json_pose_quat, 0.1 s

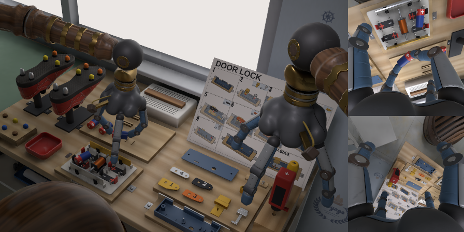R 594 -228 344, 0 0 -100, 0 100 0, 195, tips 0 -110 179, 109 0 179, 0 109 179, -109 0 179. L 592 297 126, -3 13 -99, -67 73 12, 43, tips 0 30 178, 116 0 177, 0 -32 178, -129 0 171. Base. Camera -8 -479 936, 58 54 -61, 70 -71 5
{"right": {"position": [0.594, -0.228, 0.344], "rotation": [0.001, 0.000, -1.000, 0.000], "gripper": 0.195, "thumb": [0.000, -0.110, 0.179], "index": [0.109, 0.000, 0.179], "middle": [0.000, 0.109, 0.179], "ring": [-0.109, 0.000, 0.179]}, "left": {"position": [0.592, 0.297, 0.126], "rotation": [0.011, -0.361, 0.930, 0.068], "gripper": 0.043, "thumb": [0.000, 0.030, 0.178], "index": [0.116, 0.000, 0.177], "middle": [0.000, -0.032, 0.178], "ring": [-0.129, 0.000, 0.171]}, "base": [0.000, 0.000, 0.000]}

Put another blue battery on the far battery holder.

{"right": {"position": [0.594, -0.228, 0.345], "rotation": [0.002, 0.000, -1.000, 0.000]}, "left": {"position": [0.578, 0.290, 0.123], "rotation": [0.002, -0.291, 0.954, 0.068], "gripper": 0.028, "thumb": [0.000, 0.017, 0.172], "index": [0.117, 0.000, 0.176], "middle": [0.000, -0.012, 0.168]}, "base": [0.000, 0.000, 0.001]}
